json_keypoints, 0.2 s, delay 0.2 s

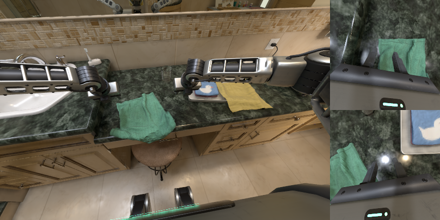R 549 -159 115, 50 0 -87, 0 -100 0, 44. L 550 181 115, 50 0 -87, 8 -100 5, 44. Base. Head -8 50. Camera 116 -11 503, 64 -9 -77, -14 -99 0
{"right": {"points": [489.0, -159.1, 218.5, 549.2, -127.2, 114.7, 548.9, -191.2, 114.5]}, "left": {"points": [490.1, 181.3, 219.3, 552.6, 149.5, 116.8, 547.8, 212.8, 113.9]}, "base": [0.0, 0.0, 0.000], "head": [-0.139, 0.872]}

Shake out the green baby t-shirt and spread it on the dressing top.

{"right": {"points": [488.9, -159.1, 175.7, 549.2, -127.2, 71.9, 548.9, -191.2, 71.8]}, "left": {"points": [489.9, 182.0, 176.9, 552.3, 150.2, 74.5, 547.5, 213.6, 71.6]}, "base": [0.0, -0.1, 0.000], "head": [-0.140, 0.875]}
